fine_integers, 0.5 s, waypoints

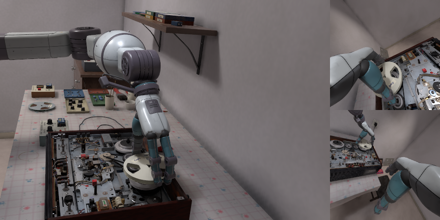R 601 -85 1070, 0 0 -100, 100 0 0, 119, tips 21 -14 152, 30 130 154, 6 130 155. L 944 164 942, 3 0 -100, -81 58 -3, 119, tips 22 16 151, 30 -127 154, 6 -128 155. Camera 1235 -436 1327, -38 86 -34, 90 43 10
60099,-8477,107018,22209,22217,-2,11900,2129,-1355,15192,2995,12957,15361,574,13025,15452,94419,16408,94168,-14245,27699,-230,11900,2183,1598,15115,2988,-12701,15447,575,-12774,15454

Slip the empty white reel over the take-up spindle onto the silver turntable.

60071,-8478,107008,22211,22220,-5,11900,2125,-1353,15192,2996,12954,15362,572,13023,15453,93999,16434,94038,-14425,27626,-498,10916,2083,1098,15215,2967,-12357,15516,675,-12574,15454
